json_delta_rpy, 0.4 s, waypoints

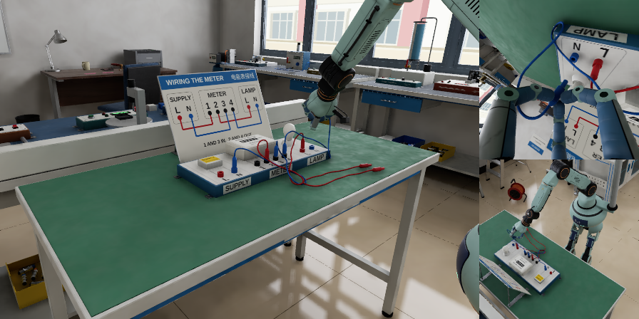R 579 -290 138, 48 -49 -73, 62 78 -12, 10, tips 0 -17 132, 9 6 132, -10 6 132. Base. Camera 27 742 423, 61 -71 -35, -76 -65 2

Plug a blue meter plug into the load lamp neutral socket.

{"arm": {"position": {"x": 2.4, "y": -5.9, "z": -44.0}, "rotation": {"roll": -4.4, "pitch": -1.0, "yaw": 0.8}, "grip": 0.00, "thumb": {"thumb_x": 0.0, "thumb_y": 6.0, "thumb_z": -3.4}, "index": {"index_x": 1.0, "index_y": -0.5, "index_z": 0.5}, "middle": {"middle_x": 4.5, "middle_y": -6.6, "middle_z": -5.1}}}
